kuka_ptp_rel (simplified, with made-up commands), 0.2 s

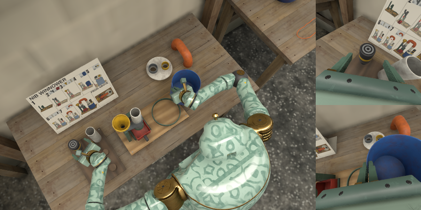R joints 74 33 -77 127 70 -125 -52, 514 -110 186, 70 -3 -72, -6 -100 -1, 5. L joints 53 80 -66 114 33 -63 -76, 544 474 129, 74 31 -60, 39 -92 1, 90. Torso joints 256. Base. Camera 111 283 1495, 27 -19 -94, -57 -82 0

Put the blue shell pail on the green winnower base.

R: PTP_REL {A1 0.71, A2 -5.59, A3 -1.23, A4 -0.03, A5 -0.47, A6 2.03, A7 -4.19}
R: GRIP(0.4)
